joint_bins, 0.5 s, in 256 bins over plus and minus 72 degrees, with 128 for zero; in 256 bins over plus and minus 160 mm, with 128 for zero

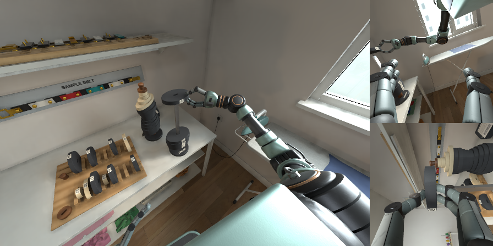R joints 15 47 97 117 -45 119, 621 -296 449, 68 73 -1, -1 0 -100, 16, tips 0 -17 145, 12 15 146, -12 15 146. L joints -50 6 138 -82 77 154, 196 17 308, 15 -99 5, -90 -16 -40, 126, tips 0 75 145, 12 -74 147, -12 -74 147. Torso joints 797. Base. Head -26 43. Camera 126 -37 784, 66 -32 -68, -44 -90 0

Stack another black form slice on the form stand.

126 125 125 130 127 122 2 128 128 128 128 128 128 128 128 128 128 128 128 128 128 128 255 128 128 128 128 128 128 128 128 128 128 128 128 128 128 128
